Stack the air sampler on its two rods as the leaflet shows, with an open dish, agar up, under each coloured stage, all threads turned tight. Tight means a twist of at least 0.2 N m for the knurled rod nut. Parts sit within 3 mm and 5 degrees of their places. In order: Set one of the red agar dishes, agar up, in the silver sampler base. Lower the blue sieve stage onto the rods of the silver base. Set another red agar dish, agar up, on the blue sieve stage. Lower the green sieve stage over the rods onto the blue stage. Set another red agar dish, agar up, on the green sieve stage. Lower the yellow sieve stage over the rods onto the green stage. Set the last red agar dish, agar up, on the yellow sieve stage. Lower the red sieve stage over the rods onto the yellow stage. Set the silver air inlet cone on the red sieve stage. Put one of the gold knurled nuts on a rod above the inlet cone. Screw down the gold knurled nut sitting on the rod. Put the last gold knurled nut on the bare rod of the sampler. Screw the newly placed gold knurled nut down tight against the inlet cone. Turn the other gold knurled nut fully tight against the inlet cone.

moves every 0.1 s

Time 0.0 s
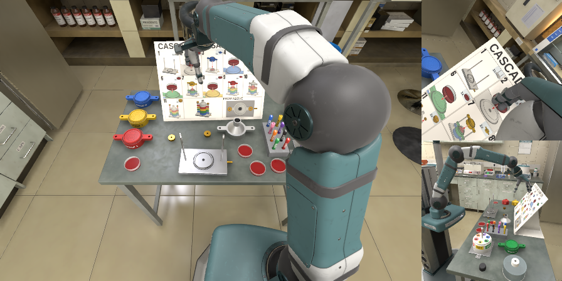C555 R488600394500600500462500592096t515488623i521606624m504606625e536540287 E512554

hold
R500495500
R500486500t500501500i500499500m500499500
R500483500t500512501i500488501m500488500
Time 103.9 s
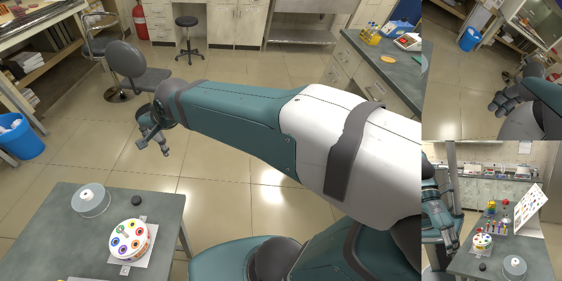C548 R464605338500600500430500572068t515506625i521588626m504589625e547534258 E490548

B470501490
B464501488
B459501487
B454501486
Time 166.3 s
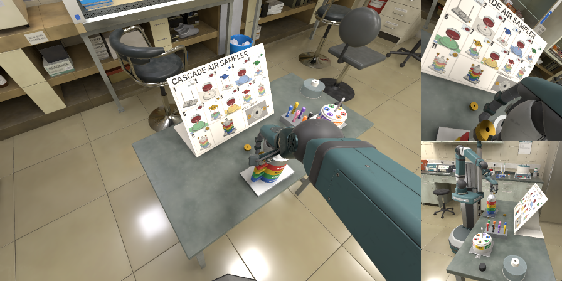C552 R538613322500600500498500600004t503533624i526560625m507544570e544532209 E570552

Rt514513495i493488494
Rt514515495
Rt512516494i495486494
Rt511517494
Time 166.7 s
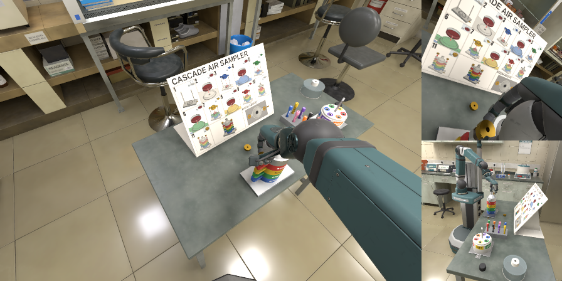C552 R538613322500600500498500600009t510530624i519564625m507544570e544532210 E570552

Ri499484495
Rt502498499i499503500
Rt500495499i500505500
Rt498496500i502505500
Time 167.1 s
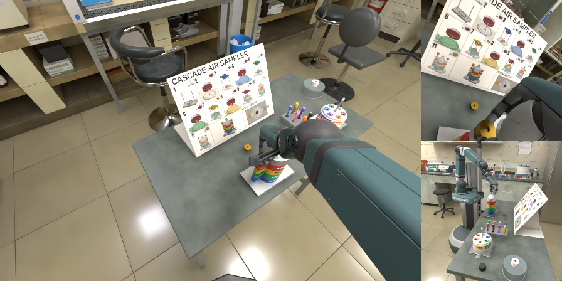C552 R538613322500600500498500600013t515527624i515567625m507544570e544532210 E570552

Rt493498500i507502500
Rt487503500i512497500
Rt485507500i513493500
Rt490508500i509492500
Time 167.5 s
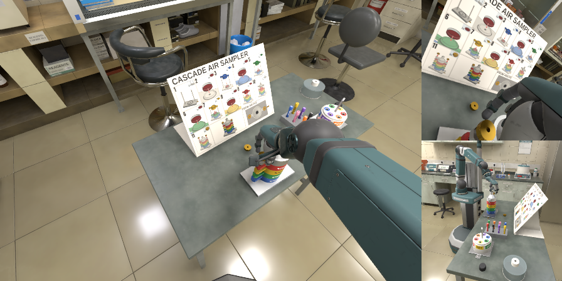C552 R538613322500600500498500600012t502528624i527567625m507544570e544532210 E570552

Rt499510500i501490499
Rt509514499i495486497
Rt512516498i492484495
Rt514510499i494489496
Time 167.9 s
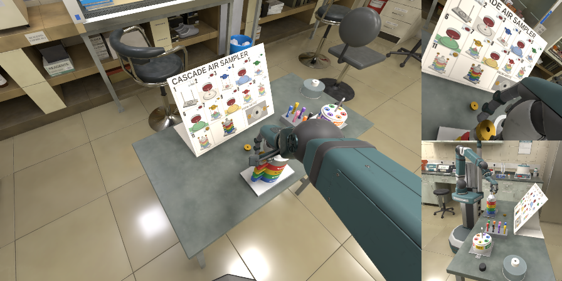C552 R538613322500600500498500600001t500536624i529558625m507544570e544532210 E570552

hold
Rt514510498i494490496
Rt514512497i493489495
Rt514513495
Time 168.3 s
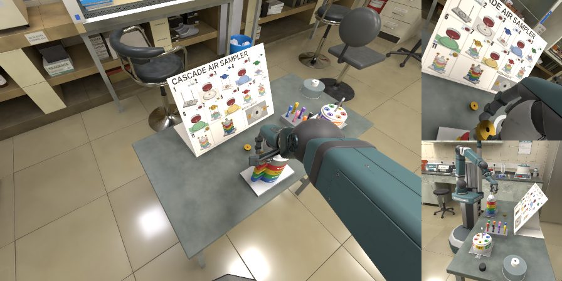C552 R538613322500600500498500600004t504533625i526561625m507544570e544532210 E570552

Rt514514495i495487494
Rt513516494i496486494
Ri496485494
Rt510517494
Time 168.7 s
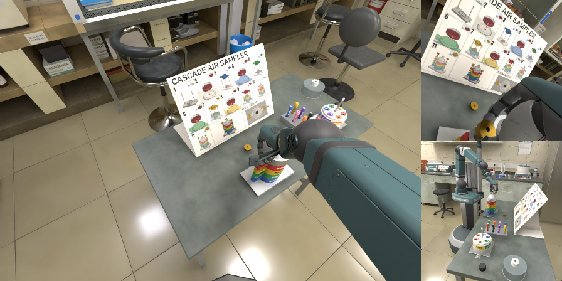C552 R538613322500600500498500600009t512530624i518564625m507544570e544532210 E570552

Rt503499500i497502500
Rt501496499i499505500
Rt500496499i500505500
R500500500t496497500i504503500
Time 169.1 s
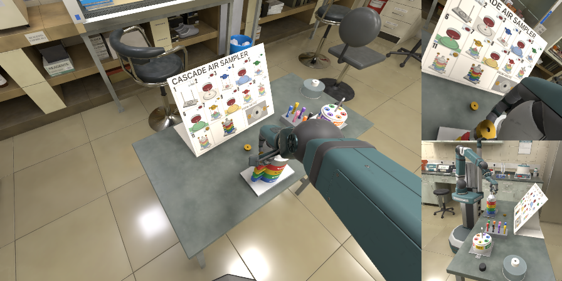C552 R538613322500600500498500600015t514527624i516569625m507544570e544532210 E570552

Rt490501500i510499500
Rt485505500i513494500
Rt487508500i512492500
Rt495509500i505491499
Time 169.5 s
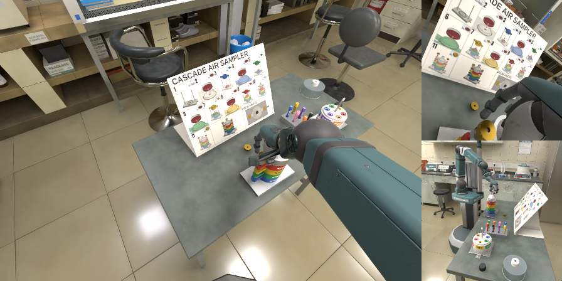C552 R538613322500600500498500600010t500529624i529565625m507544570e544532210 E570552

Rt505513499i497488497
Rt512516498i492485495
Rt515511499i493489497
hold
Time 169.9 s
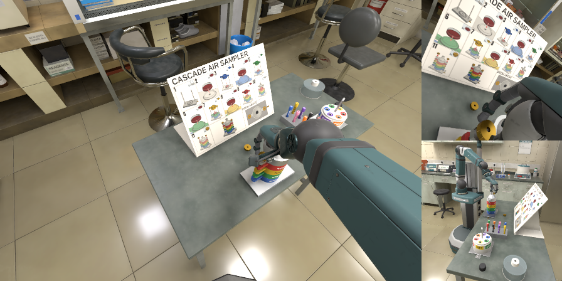C552 R538613322500600500498500600001t501535624i528559624m507544570e544532210 E570552

Rt514510498
Rt513512497i494489495
Rt513513495
Rt514514495i494488494
